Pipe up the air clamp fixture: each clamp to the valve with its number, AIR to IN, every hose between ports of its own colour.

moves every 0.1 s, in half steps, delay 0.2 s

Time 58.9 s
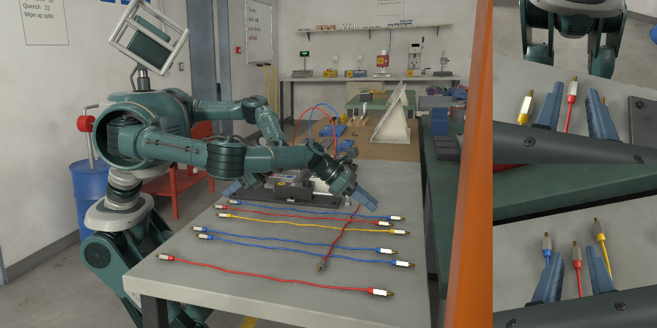C514 R581600514575562476470500405028e485553477 L479598553426561528535500594028e505544608

hold
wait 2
R499500502501502498500
hold
R500500500500500500500
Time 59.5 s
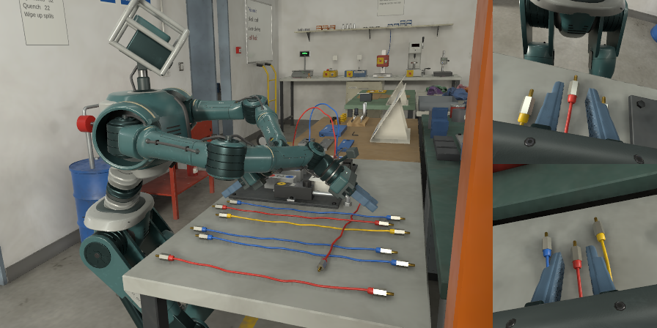C514 R581600514575562476469500405028e485553477 L479598553426562528535500594028e505543608

hold
hold
R503510500500502500500 L496510502500502500500
R506522502500504500500 L494522505
R509540502500504500500 L491538506
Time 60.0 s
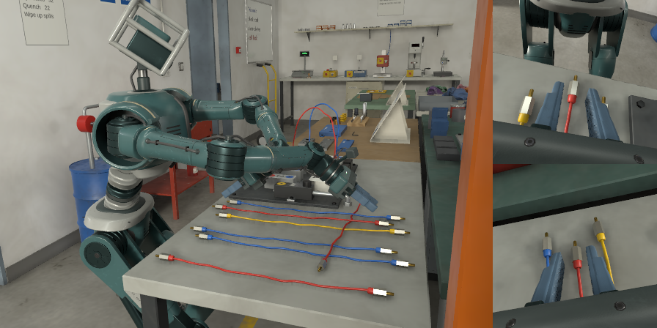C514 R581600514575561476469500405028e485553477 L479598553426562528535500594028e505543608

R512548501500506500500 L491548508
R507542500 L494542505
R502528501 L499528502
R500516500 L498516499
